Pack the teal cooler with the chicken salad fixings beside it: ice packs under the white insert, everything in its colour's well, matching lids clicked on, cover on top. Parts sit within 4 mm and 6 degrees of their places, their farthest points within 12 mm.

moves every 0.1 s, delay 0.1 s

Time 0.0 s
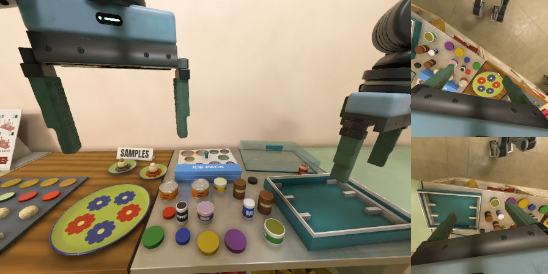C520 R568537309500600501408500460110e629505266 L480519295500600500408500461110e428500250 E477520

hold
R500497500 L500497500
R500491499e500489496 L501490499e501491499
R500483499e500479494 L501482498e502482497
R500476499501500500500e499474494 L500476498501500500500e504477496
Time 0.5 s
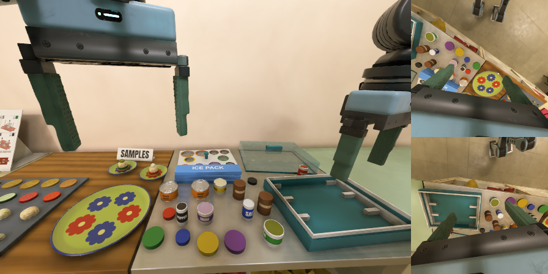C520 R567537309499600501408500460110e628504266 L480518296500600500408500461110e429499250 E477520

R500473500e497474494 L500473500e507477496
R500476500e498476495 L500476501e506478496
R501480500e499478497 L500481500e504480497
R500482501e499479498 L500483500e502481498
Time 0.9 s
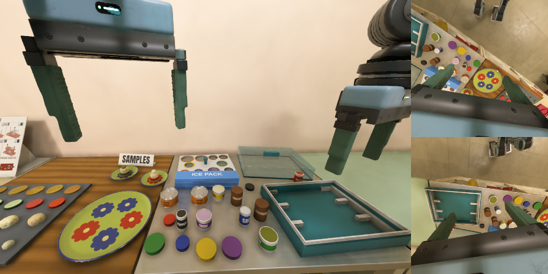C520 R566535311500600502408500460110e626502266 L479516298500600501408501461110e430499250 E477520

R500481501e499478498 L500481501e503481498
R500484500e499479499 L499484501e502481498
R500490501499500500500e500484500 L499491501499500500500e499486499
R499498501 L499498501
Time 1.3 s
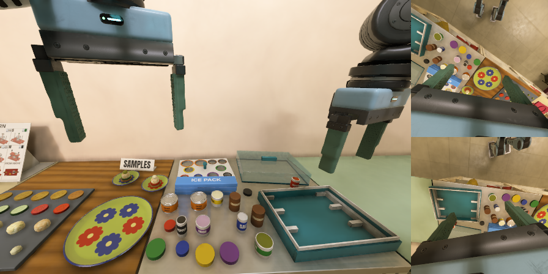C520 R566536314500600501408500460110e625503267 L478518300500600500408500461110e430500252 E477520

hold
hold
hold
hold
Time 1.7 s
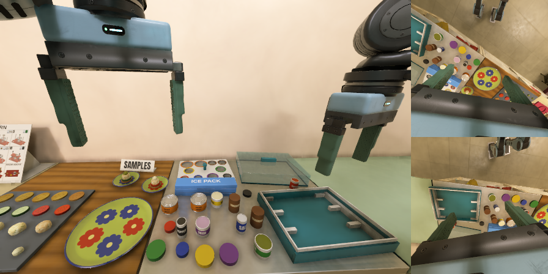C520 R565537314500600501408500460110e625502268 L477519300500600500408500461110e429500252 E477520

B501499498
B503497492
B505493482
B508490472
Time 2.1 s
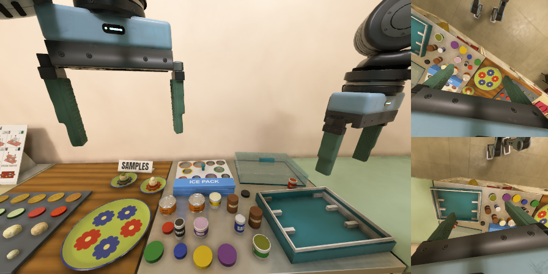C520 R565537314500600501408500460110e626502268 L478519300501600500408500461110e430500252 E477520

B510486464
B513483456
B515480448
B517477440
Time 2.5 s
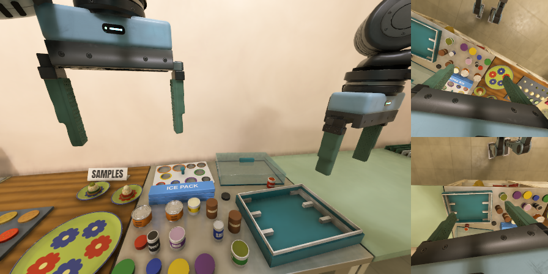C520 R565537314500600501408500460110e623502269 L477519300500600500408500461110e428500249 E477520

B518474434
B519472429
B520471426
B521470422
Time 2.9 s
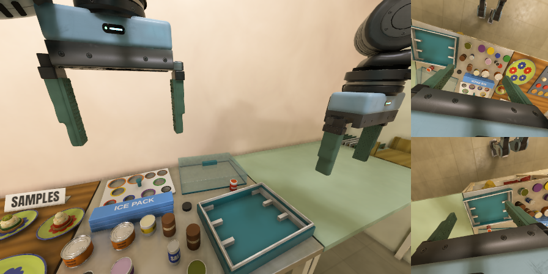C520 R565537314499600501408500460110e625502268 L478519300500600500408500461110e429500252 E477520

B522469420
B522468419
B522468420
B522469421
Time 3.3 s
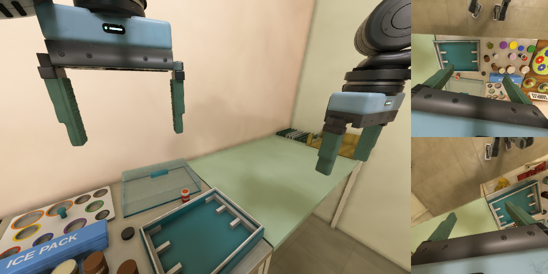C520 R565537314499600501408500460110e622502269 L477519300500600500408500461110e427500247 E477520

B521470423
B520472427
B519474432
B517476437
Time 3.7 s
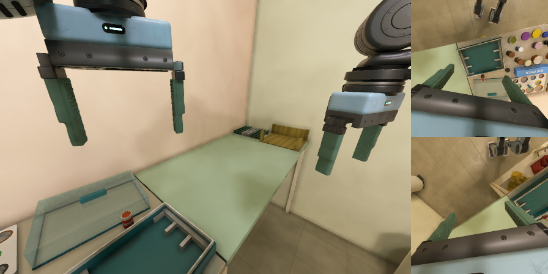C520 R565537314499600501408500460110e623502269 L477519300500600500408500461110e427500248 E477520

B516478443
B514480449
B512484458
B509487467
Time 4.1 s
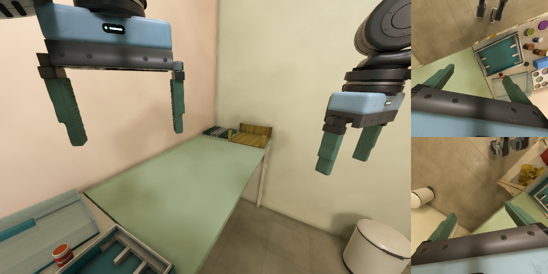C520 R565537314499600501408500460110e625502267 L477519300500600500408500461110e429500252 E477520

B507491476
B505495485
B502498493
hold
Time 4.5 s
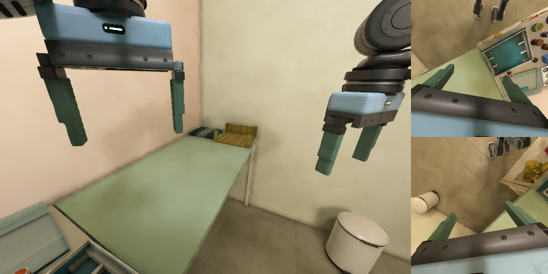C520 R565537314499600501408500460110e625502268 L477519300500600500408500461110e429500251 E477520

hold
hold
hold
hold
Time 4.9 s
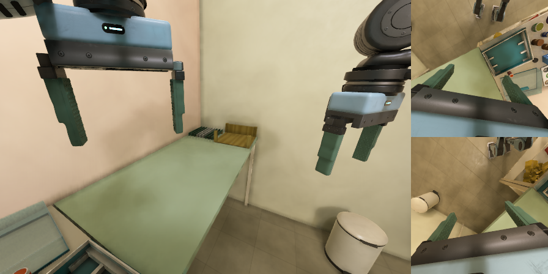C520 R565537314500600501408500460110e625502268 L477519300500600500408500461110e429500252 E477520

hold
hold
E508502
E530507
E563514
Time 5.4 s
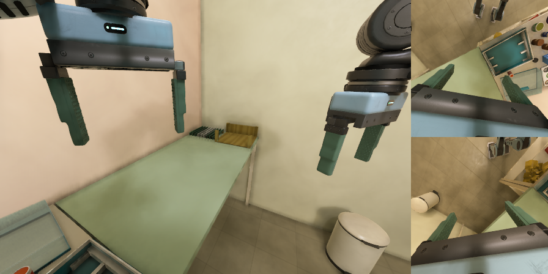C520 R567537313500600501408500462110e626502266 L479519301500600500407500462110e430500253 E478520

E596522
E622528
E633531
E629530
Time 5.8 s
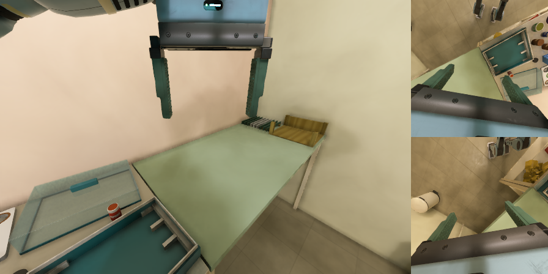C527 R598535273500600501400500509110e628500203 L515516303500600500401500510110e449498284 E506527

E609525
E578518
hold
hold
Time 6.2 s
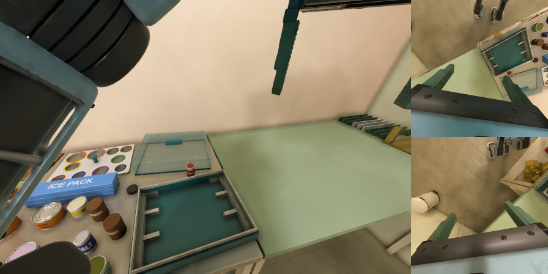C532 R607533233500600501412500547110e608498157 L542514293500600500412500547110e474496301 E528532

hold
hold
hold
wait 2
L490505504500500500460
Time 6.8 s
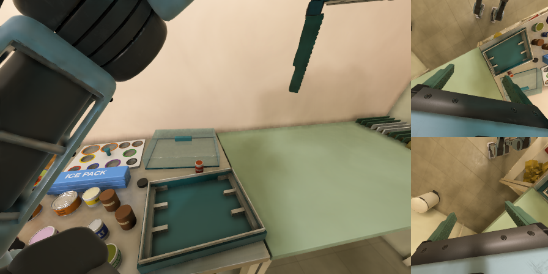C532 R607533231500600501413500549110e607498155 L543514292500600500413500549110e475496301 E530532

L478511508500501500500
L465517513500503500500
L457521515500505500500
L454523517500507500500e452516528
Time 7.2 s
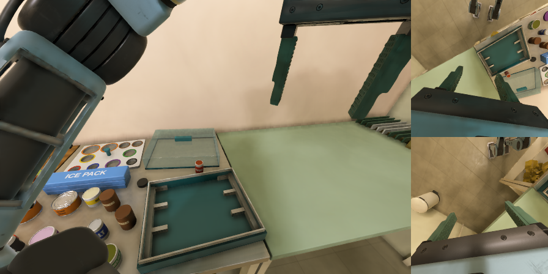C532 R607533231500600501413500549110e607498155 L532520296500600500415500552070e466498309 E530532

L454523517500508500500e452516523
L454522516500509501500
L453523516499509501500
L453523517499509500500
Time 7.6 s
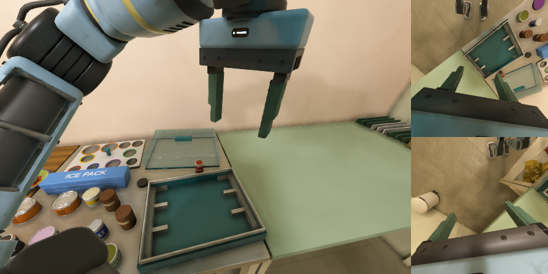C532 R607533231500600501413500549110e607498155 L512530303500600500422500562070e446506319 E530532

L453523517500509500500
L454523516500509501500e451518502
L454523516500509501500e448514495
L454522516500509500500e450520494
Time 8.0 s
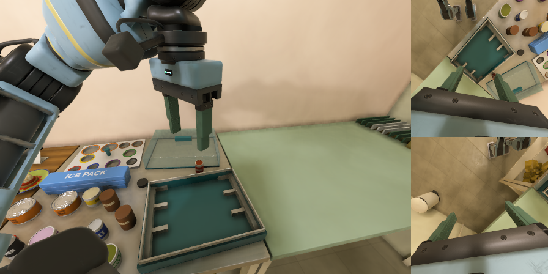C532 R607533231500600501413500549110e607498155 L491540311500600500431501573070e424516323 E530532

L454522516500509500500e454525493
L454523517500509501500e455527490
L454523517500509501500e456525485
L454523516500509501500
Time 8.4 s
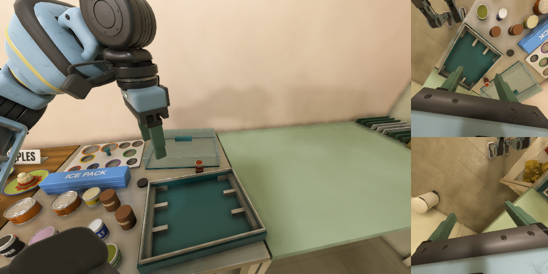C532 R607533231500600501413500549110e607498155 L471551318500600500442501581070e403527320 E530532

L453523516500510500500
L453523516500510500500
L454522517500509501500
L454522517500509501500
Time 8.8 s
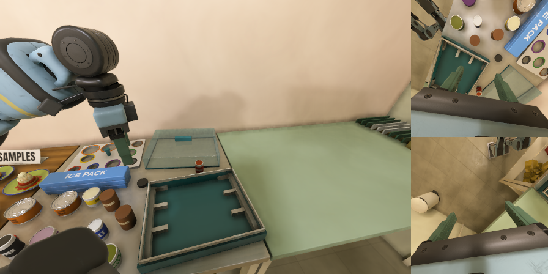C532 R607533231500600501413500549110e607498155 L451561325501600499454501589070e384538310 E530532

L454523517500509500500
L454523516500509500500
L453523516500509500500
L454523516501510501500
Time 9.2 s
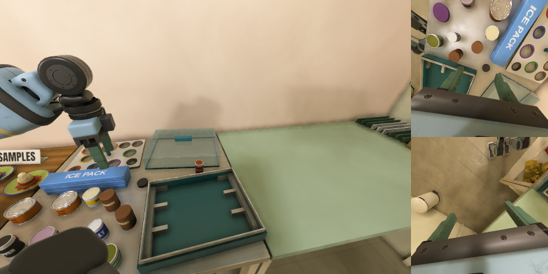C532 R607533231500600501413500549110e607498155 L430571332501600499467501594070e371546296 E530532

L455523516501510501500
L454524516500509500500
L455525516500508500500e489507479
L458528516500506500500e491507482
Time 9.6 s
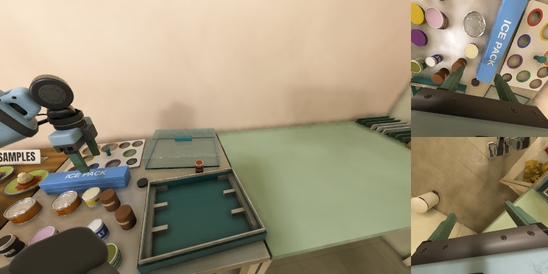C532 R607533231500600501413500549110e607498155 L410581340501600499480501598070e364549284 E530532

L463530514501505500500e494504485
L475528509e496501490
L486523505e498501495
L495512502
